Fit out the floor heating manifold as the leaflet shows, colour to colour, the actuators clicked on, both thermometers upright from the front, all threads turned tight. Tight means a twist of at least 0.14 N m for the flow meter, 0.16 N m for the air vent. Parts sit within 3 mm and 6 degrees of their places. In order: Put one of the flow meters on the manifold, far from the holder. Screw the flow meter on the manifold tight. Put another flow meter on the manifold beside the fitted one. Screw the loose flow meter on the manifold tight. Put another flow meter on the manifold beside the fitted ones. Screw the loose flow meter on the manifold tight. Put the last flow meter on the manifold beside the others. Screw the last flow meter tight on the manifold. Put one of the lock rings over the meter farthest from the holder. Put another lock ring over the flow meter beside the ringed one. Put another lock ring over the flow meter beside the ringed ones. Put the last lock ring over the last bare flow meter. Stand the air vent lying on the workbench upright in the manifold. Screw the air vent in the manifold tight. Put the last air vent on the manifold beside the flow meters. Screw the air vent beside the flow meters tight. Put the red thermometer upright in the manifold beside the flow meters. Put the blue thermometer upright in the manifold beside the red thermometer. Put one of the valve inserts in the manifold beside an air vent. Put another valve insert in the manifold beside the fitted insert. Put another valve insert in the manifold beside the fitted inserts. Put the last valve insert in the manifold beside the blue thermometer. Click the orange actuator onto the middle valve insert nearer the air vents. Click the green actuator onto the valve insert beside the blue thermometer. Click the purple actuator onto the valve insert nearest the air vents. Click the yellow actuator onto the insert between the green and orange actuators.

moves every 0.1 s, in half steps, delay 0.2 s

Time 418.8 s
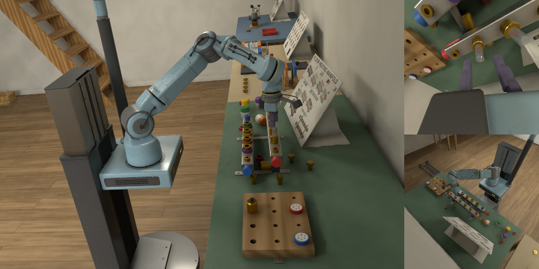C527 R546648555500600500536500593037e498590620

R487484618500436502500
R486496630500424502500
R485504634500416500500
R484508629500410500500
R486510628502404500500
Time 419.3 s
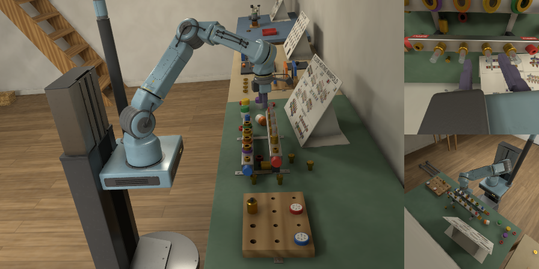C527 R543643585500600500479501598044e481578633

R486514630502398502500
R484516629500394502500
R487518626500394500500
R488520622502394500500e475494513
R486520622502392500500
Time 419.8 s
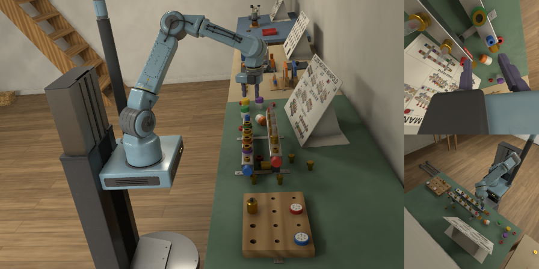C527 R539646620500600499407500538044e465570639

R486522622502392500500
R486524620500392500500
R488526622500390500500
R485528624502392500500
R485530625502392502500
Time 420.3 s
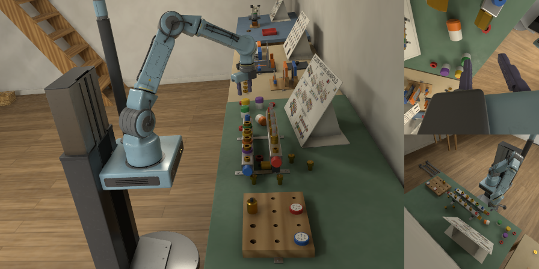C527 R535652654501600499420500439044e461570642

R487534626500394500500
R487536624502398500500e520542543
R485536624502404500500
R485540624502408500500
R488546622502416500500
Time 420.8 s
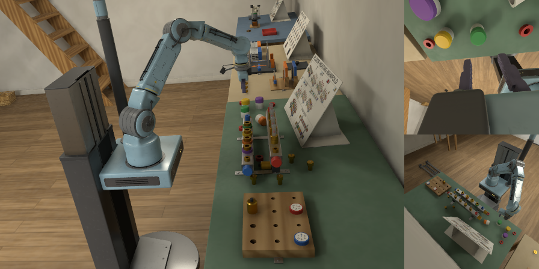C527 R532661688500600500509500400044e466578651

R488552618502422500500
R488558608502434498500
R490564588502448498500
R493560554500468500500
R500550520500486500500
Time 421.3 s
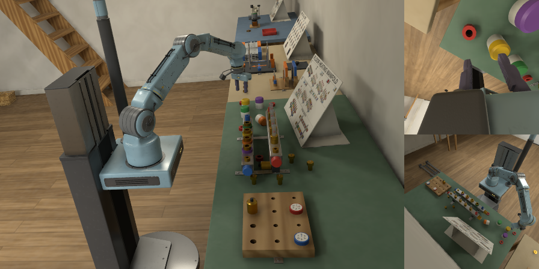C527 R528675720500600500574500432044e473597665

R501528504
hold
hold
hold
hold
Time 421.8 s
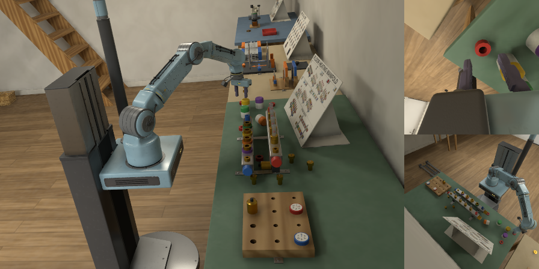C527 R528683725500600500581500441044e475607669

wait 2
R504510499
R507522497
R507532497
R502536498
R500534498
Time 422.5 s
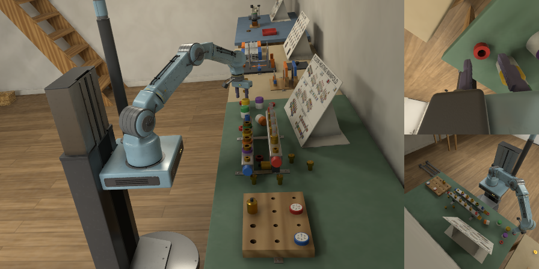C527 R529686725500600500580500441044e476608669

R502526498
R502514498
R502506498500500500460
R502500498500500500460
R500500498500500500460
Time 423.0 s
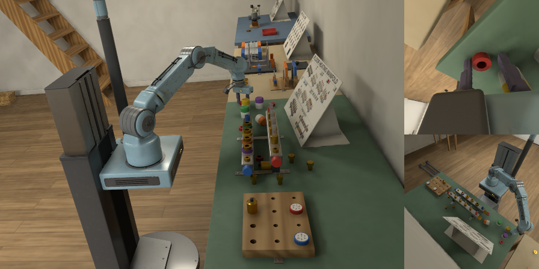C527 R530693725500600500581500441044e478612670

R500500500500500500465
hold
hold
hold
hold
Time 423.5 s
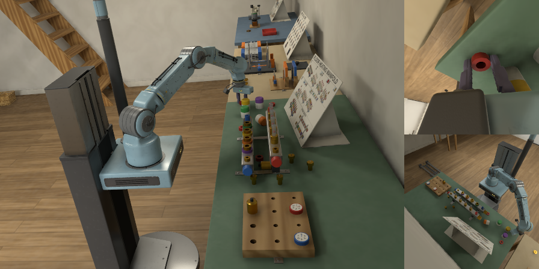C527 R530693724500600500581500441030e478612670

R500486500
R500468498
R501452494500504500500
R503440484500508500500
R508424459500514500500
R513416433500518500500
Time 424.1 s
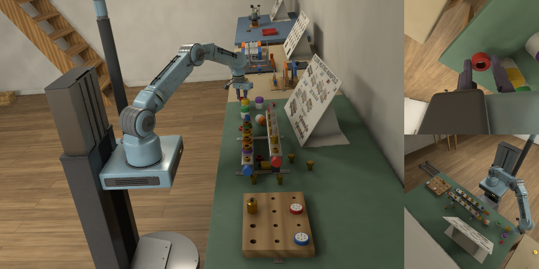C527 R530685724500600500579500439030e477608669

R519420416500522500500
R519428406498526500500e484430450
R521434396498530502500e484434448
R521442394500532502500
R524450389500534500500
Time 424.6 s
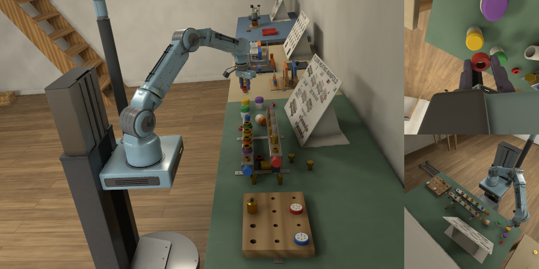C527 R534664702501600500565500424030e473589657

R523454386500534500500
R523456386498534500500
R525460385498534502500
R525464385500534502500
R526466383500534500500
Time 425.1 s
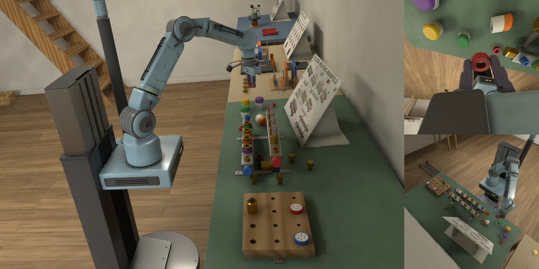C527 R540651671501600500537500407030e470574641

R524470380500534500500
R524472380500530500500e502486460
R526478381498528500500
R526482381498526500500
R523490386500522500500
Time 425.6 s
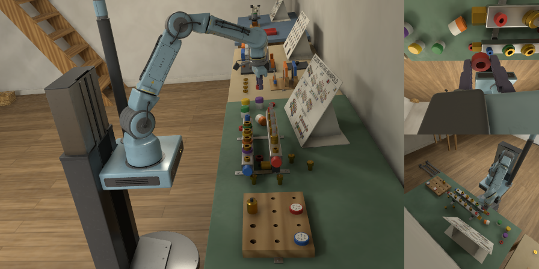C527 R547643638500600500507500400030e470568627

R521500396500518500500
R514516431500510500500
R506526469500506500500
R502518490
hold
